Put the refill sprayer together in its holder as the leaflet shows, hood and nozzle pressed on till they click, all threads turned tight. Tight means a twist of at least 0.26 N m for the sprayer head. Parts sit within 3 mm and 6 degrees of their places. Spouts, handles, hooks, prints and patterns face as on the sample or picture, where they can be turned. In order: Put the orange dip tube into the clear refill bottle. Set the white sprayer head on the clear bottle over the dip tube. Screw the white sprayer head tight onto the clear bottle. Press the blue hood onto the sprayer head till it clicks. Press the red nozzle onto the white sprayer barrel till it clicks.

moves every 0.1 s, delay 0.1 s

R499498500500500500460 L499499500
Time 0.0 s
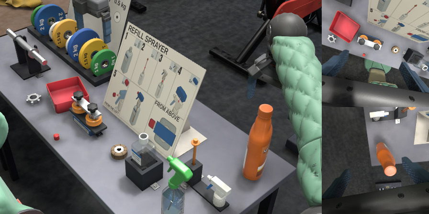C540 R575686469500600500426500567110e566650344 L454676539500600500574500433110e331641561

R493501500500502500460
R484506500500506500460
R473511501500511500460 L498498499
R463515502500515500460
R456518503500517500465e498493508
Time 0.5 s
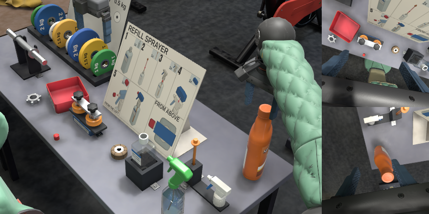C540 R567690469500600500434500575058e566650343 L454676539500600500574500433110e331641561

R453520503500518500500e497491510
R454519503500519500500e498492511
R453521502500519500500e498493514
R455521502500519500500e498492515
R456523502500519501500e498492518
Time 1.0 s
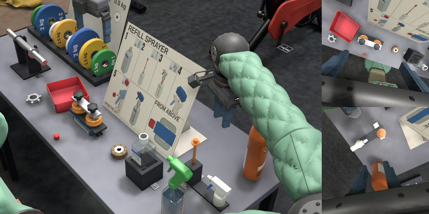C540 R543702471501600500463501593033e564646346 L454676540500600500574500433110e331641561

R466523502500516501500e500495516
R477522501500512500500e501498515
R489515500500508500500e502501510
R496506499
hold
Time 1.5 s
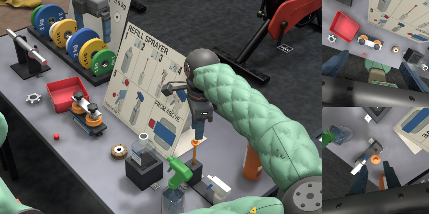C540 R530713472500600499486501599033e564643351 L454676540500600500574500433110e331641561

hold
L499499499
hold
hold
R499497499
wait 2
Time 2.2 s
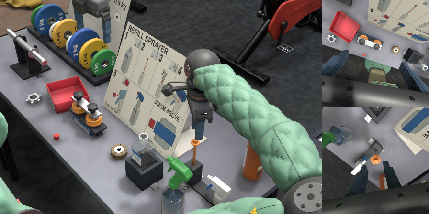C540 R530712472500600499486501599033e564643351 L454676540500600500574500433110e331641561

hold
R499508500501500500500
R498517500
R499519500
R499516499e504505507
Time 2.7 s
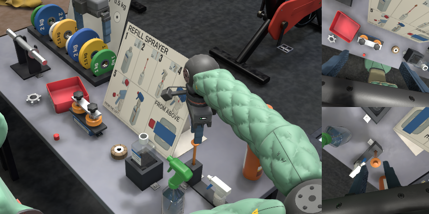C540 R529717472500600500486500599033e565645352 L454676540500600500574500433110e331641561

R499509499e502502506
hold
hold
hold
R499499500500500500466
hold
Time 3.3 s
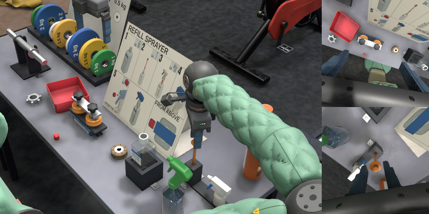C540 R529721472500600500486500599033e565645352 L454676540500600500574500433110e331641561

hold
R499498499
hold
hold
R499497499
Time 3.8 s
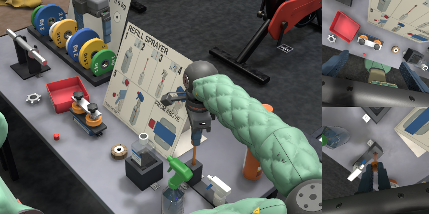C540 R529721472500600500486500599011e565645352 L454676540500600500574500433110e331641561

R499490499
R499480499
R500468499e496492500
R499459499e494488498
R499452499e492486500
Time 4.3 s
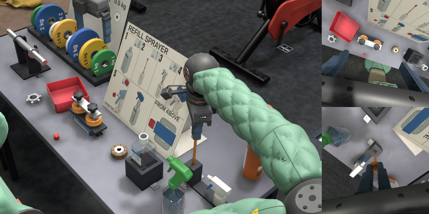C540 R529713472500600500486500599011e564643351 L454676540500600500574500433110e331641561

R497450500500500500500e491485501
R490451501e490482505
R480453502e489480509
R469462503e488479514
R460468504e486478517
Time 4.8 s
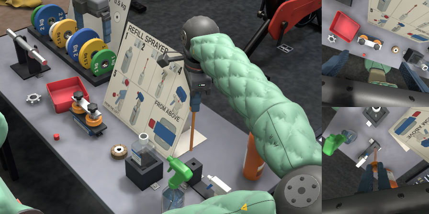C540 R525688473500600501486499599011e558634350 L454676540500600500574500433110e331641561

R455475504e486478520
R453479504e485478521
R455485504e486481521
R457489504e487483521
R469498502
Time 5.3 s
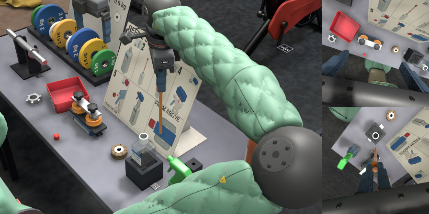C540 R502676475501600500486500599011e549621358 L454676540500600500574500433110e331641561

R481506501
R492506499
hold
hold
hold
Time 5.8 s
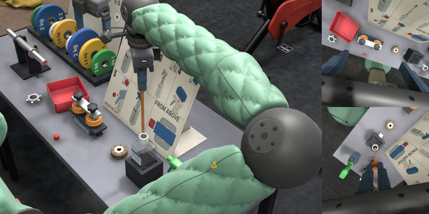C540 R493677476500600500486500599011e547618362 L454676540500600500574500433110e331641561

hold
hold
R501502499
R501506500499500500500
R500510499
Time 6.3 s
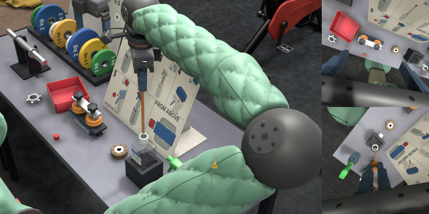C540 R493678476500600500486500599011e547618362 L454676540500600500574500433110e331641561

R500512499e503504506
R500519499e505506506
R499525498e507508509
R500534498e510510511
R500540499e511512512
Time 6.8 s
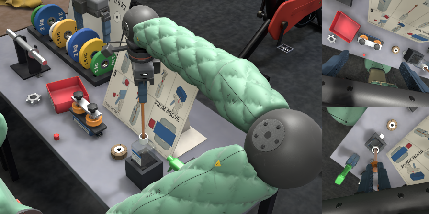C540 R493688476500600499486501599011e549620364 L454676540500600500574500433110e331641561

R500542499e511514514
R500541498e510514514
R500540498e510513515
R499537498e509512515
R499530499e508511514
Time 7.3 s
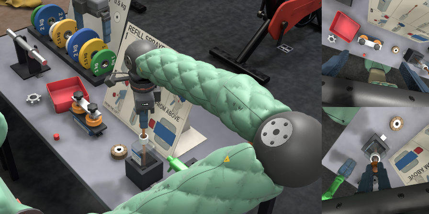C540 R493712476500600499486501599011e553626369 L454676540500600500574500433110e331641561

R499520499e506509511
R500509499e504505507
hold
R500499498
hold
